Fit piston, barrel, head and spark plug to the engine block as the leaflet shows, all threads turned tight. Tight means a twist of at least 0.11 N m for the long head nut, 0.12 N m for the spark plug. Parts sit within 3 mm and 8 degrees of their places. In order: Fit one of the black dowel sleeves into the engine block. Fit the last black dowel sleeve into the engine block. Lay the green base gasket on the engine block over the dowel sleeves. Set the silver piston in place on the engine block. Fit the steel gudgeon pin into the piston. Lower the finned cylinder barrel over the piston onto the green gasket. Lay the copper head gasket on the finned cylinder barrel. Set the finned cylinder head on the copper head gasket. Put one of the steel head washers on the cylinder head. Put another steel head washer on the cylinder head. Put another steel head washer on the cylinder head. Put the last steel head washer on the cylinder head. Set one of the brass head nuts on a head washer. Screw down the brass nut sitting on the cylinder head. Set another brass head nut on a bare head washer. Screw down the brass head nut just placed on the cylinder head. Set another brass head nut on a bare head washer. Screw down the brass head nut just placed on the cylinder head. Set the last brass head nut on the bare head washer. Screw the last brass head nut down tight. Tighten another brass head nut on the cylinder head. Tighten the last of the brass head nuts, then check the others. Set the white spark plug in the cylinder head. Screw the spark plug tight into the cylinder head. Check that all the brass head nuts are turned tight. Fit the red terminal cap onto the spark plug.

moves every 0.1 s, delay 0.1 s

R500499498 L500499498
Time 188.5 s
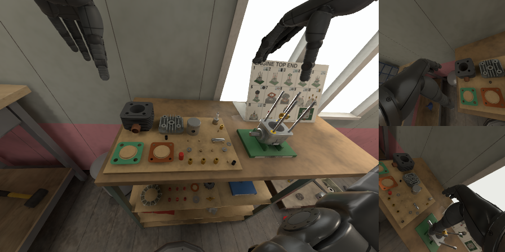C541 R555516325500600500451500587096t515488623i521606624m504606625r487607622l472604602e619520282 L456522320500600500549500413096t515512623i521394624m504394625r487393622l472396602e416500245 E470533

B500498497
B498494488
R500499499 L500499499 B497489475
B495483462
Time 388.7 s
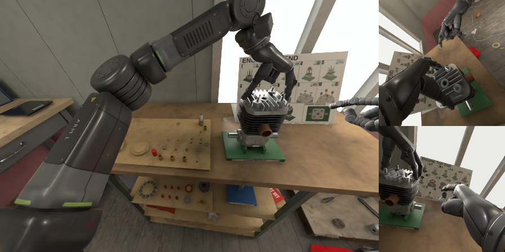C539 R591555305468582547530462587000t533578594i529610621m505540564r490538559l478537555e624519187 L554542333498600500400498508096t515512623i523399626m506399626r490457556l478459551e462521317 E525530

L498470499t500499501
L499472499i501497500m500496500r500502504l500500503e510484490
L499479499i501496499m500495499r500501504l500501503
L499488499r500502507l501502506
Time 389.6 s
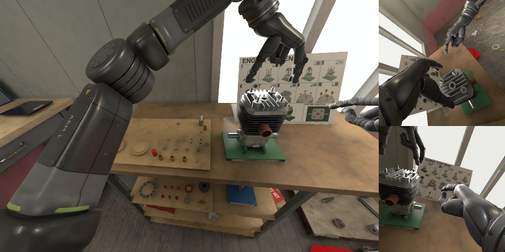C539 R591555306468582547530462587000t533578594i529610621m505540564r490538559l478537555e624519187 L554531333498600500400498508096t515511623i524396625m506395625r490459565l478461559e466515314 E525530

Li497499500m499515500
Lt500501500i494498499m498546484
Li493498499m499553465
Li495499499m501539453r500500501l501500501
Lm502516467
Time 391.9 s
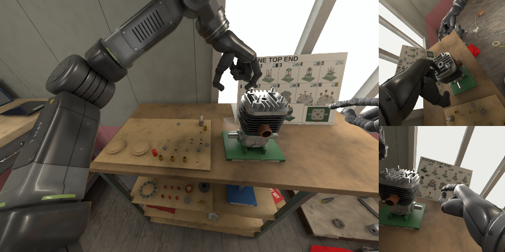C539 R591555306468582547530462587000t533578594i529610621m505540564r490538559l478537555e624519187 L528538333499600501400499502033t516486611i516421612m506456575r490459566l479461560e439520318 E525530

L455532500500495500500t500495499i500499501e451521494
L456535499500495500500t500493498i501507498m500500498r500500499l500500499
L461537499500495500500t500501499i500503499m500500499r500501500l500501500
L467544499499496500500t501499499i501506498m500500501l500501500
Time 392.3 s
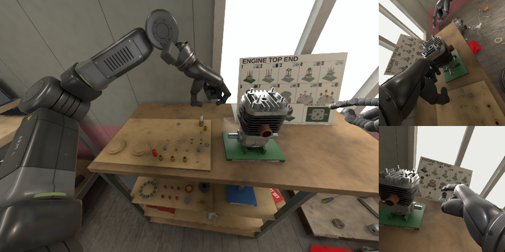C539 R592555306468582547530462587000t533578594i529610621m505540564r490538559l478537555e625519187 L509554333500600501400500493020t516478606i517428607m506456573r490460566l479461559e414532315 E525530

L478548499499497500500t500499500i500503500m500500501l500500501
L486551499l500499500
L494551499t500498500r500499500e486518495
L498549499t501492498i502508497m500500498r500499498l500500498
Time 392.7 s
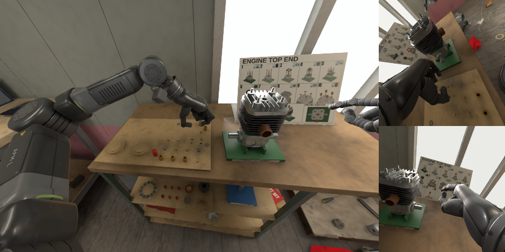C539 R592555306468582547530462587000t533578594i529610621m505540564r490538559l478537555e625519187 L502574333500600500400500491018t516476606i517431607m506456574r490460566l478461560e405542312 E525530

L500540499t500499500i500500501m500501500r500499500l501500500
L500528499t500501501i499498501m500500501
L499513500m500500501r500500501
hold
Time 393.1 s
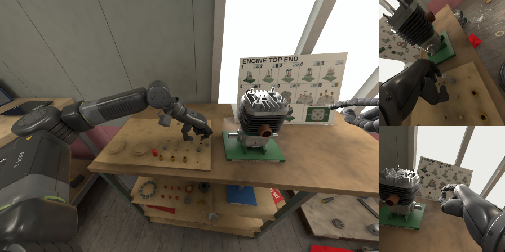C539 R592555306468582547530462587000t533578594i529610621m505540564r490538559l478537555e625519187 L502587333500600500400500491016t517475606i517431608m506457574r490459566l479461560e404546311 E525530

L500499499
hold
L500499499
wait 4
L501499499
hold
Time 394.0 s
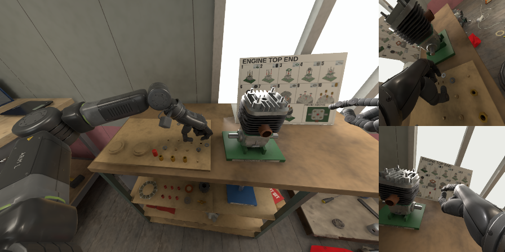C539 R592555306468582547530462587000t533578594i529610621m505540564r490538559l478537555e625519187 L502587333500600500400500491016t517475607i517431608m506457574r490459566l479461560e404546311 E525530

hold
hold
L500505495
L500511491
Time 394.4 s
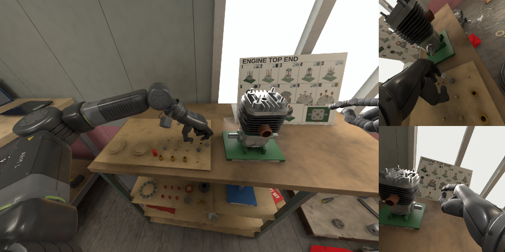C539 R592555306468582547530462587000t533578594i529610621m505540564r490538559l478537555e625519187 L503587333500600500400500491016t517475607i517431608m506457574r490459566l479461560e404546312 E525530

L500515489
L500515491
L500515494
L500513497
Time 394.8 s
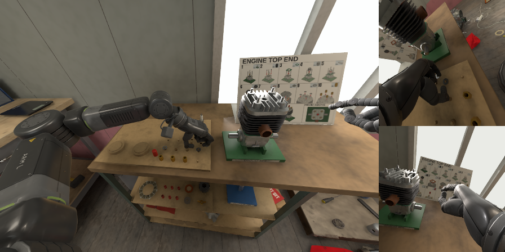C539 R592555306468582547530462587000t533578594i529610621m505540564r490538559l478537555e625519187 L503593329500600500400500491016t517475607i517431608m506457574r490459566l479461560e403548311 E525530

L500507499
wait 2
L500500499
L500501498
hold
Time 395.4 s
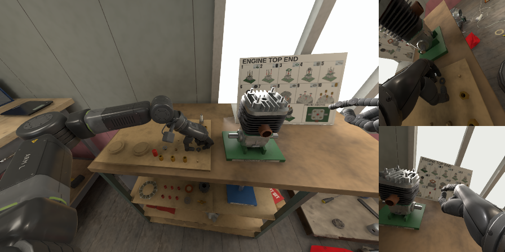C539 R592555306468582547530462587000t533578594i529610621m505540564r490538559l478537555e625519187 L503596329500600500400500491017t517475607i517431608m506457574r490459566l479461560e403549311 E525530

hold
hold
Lt500497500i500503500
Lt501495500i501505500
Li501505500
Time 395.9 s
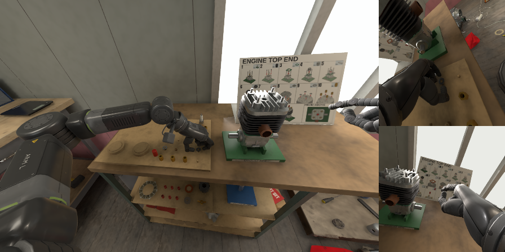C539 R592555306468582547530462587000t533578594i529610621m505540564r490538559l478537555e625519187 L503597329500600500400500491015t517474607i517432608m506457574r490459566l479461560e403550311 E525530

Li501505500
Li500505500
Lt499498500i500505500
Lt499497500i500505500
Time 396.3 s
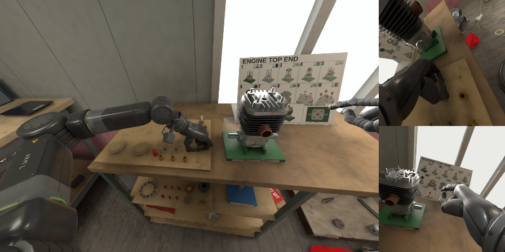C539 R592555306468582547530462587000t533578594i529610621m505540564r490538559l478537555e625519187 L503597329500600500400500491008t518470607i518438608m506457574r490459566l479461560e403550311 E525530

Lt500496500i500500499
Lt500500499i500502499
Lt501498498i501505498m500500497r500500497l500500498
Li501505498
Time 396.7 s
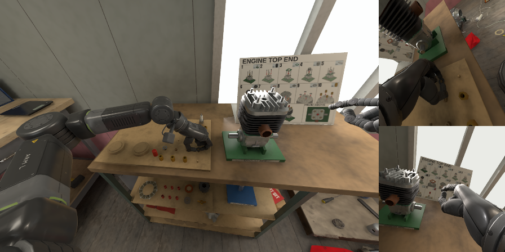C539 R592555306468582547530462587000t533578594i529610621m505540564r490538559l478537555e625519187 L503597329500600500400500491006t517469607i518439608m506457574r490459566l479461560e403550311 E525530

Lt501497499i501505498m500500497r500500497l500500497
Lt500497499m500500497r500500497
Lm500500497r500500497l501500498
Lm500500497r500500497l501499498
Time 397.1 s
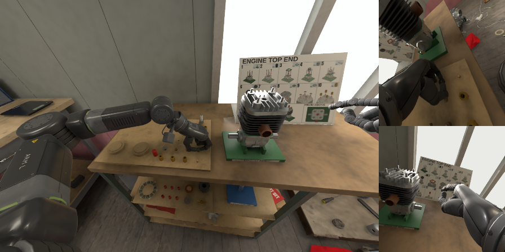C539 R592555306468582547530462587000t533578594i529610621m505540564r490538559l478537555e624519187 L503596329500600500400500491004t518468606i518441608m506457570r490460562l479461556e403550311 E525530

Lm500500497r500500497l500499498
L499498499
L499495499m500499498r500499498l500499498
L499491499
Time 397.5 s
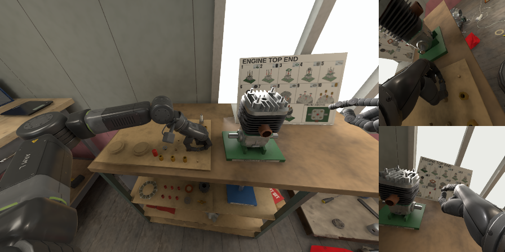C539 R592555306468582547530462587000t533578594i529610621m505540564r490538559l478537555e625519187 L503596329500600500400500491003t518467606i518441608m506457567r490460559l479460554e403549311 E525530

L499487499
L502481500500497500500m500500499r499499499e502490501
L508473501500493500500e508485504
L515463503500488500500e515480507
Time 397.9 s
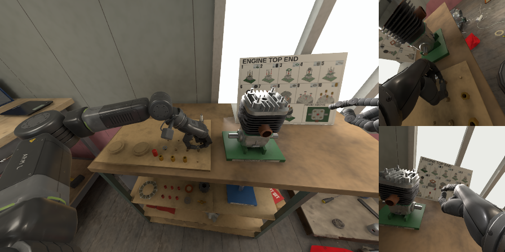C539 R592555306468582547530462587000t533578594i529610621m505540564r490538559l478537555e625519187 L504590329500600500401500488004t518467607i518441608m506456565r490458558l479459553e404546312 E525530

L520455504501484500500e521478509
L524449504501481500500e524472509
L525448504500480500500e530468509
L525448504500480500500e531466506
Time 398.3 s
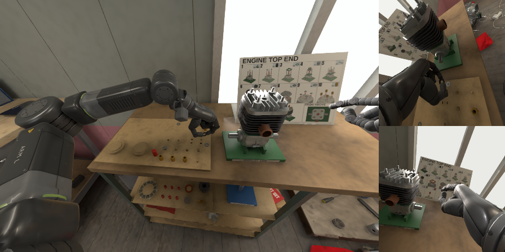C539 R592555306468582547530462587000t533578594i529610621m505540564r490538559l478537555e624519187 L511575330500600500405500470004t518467607i518441608m506456565r490458557l478459552e411539314 E525530

L525449504500480500500e532467504
L526447504501480500500e536464501
L526449505500480500500e539463498
L530454506500480500500
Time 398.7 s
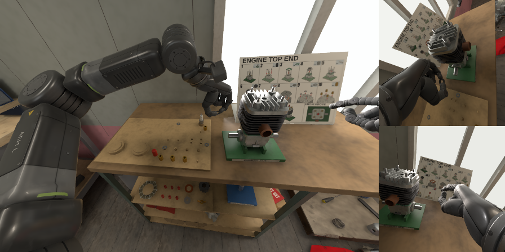C539 R591555306468582547530462587000t533578594i529610621m505540564r490538559l478537555e624519187 L522552333500600500419500442004t518467607i518441608m506456565r490458557l478459552e428521315 E525530

L538460507500479500500
L545472508501479500500
L551484510501481500500
L552494511501483500500
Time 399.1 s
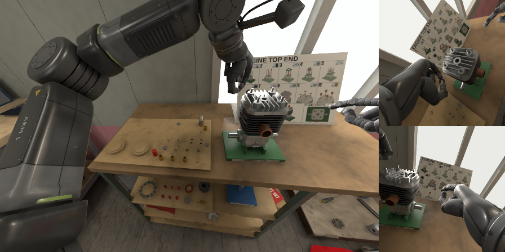C539 R592555306468582547530462587000t533578594i529610621m505540564r490538559l478537555e624519187 L536539336500600499436499423004t518467607i518441608m506456565r490458557l478459552e444512314 E525530

L551502511501485500500e562494488
L544504509501488499500e554498487
L534504507501491499500e542501488
L521502505500494499500
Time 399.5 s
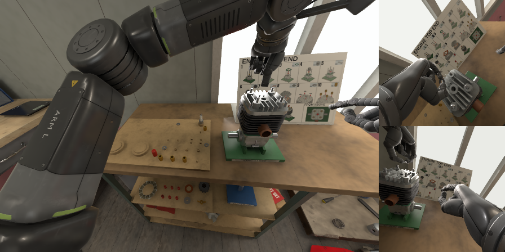C539 R591555306468582547530462587000t533578594i529610621m505540564r490538559l478537555e624519187 L556538340499600500454499411004t518467607i518441608m506456565r490458557l478459552e468508309 E525530

L508500502
hold
hold
hold
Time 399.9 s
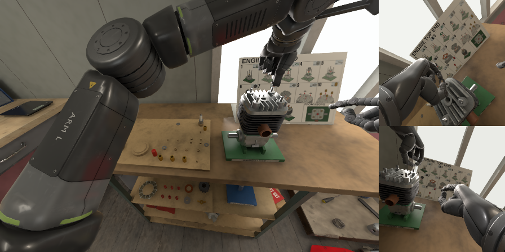C539 R591555306468582547530462587000t533578594i529610621m505540564r490538559l478537555e624519187 L562539341500600500459500409004t518467607i518441608m506456565r490458557l478459552e475509307 E525530

hold
L499504499
L498508498
L498507499
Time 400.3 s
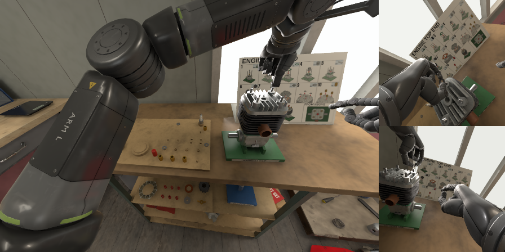C539 R591555306468582547530462587000t533578594i529610621m505540564r490538559l478537555e624519187 L562540341500600500458500409004t518467607i518441608m506456565r490458557l478459552e475509307 E525530

hold
hold
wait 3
L497499500
hold
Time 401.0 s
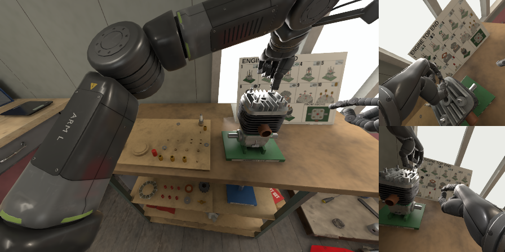C539 R591555306468582547530462587000t533578594i529610621m505540564r490538559l478537555e624519187 L562542341500600500458500409004t518467607i518441608m506456565r490458557l478459552e474510308 E525530

hold
hold
L499501499
L499503499
L499504499
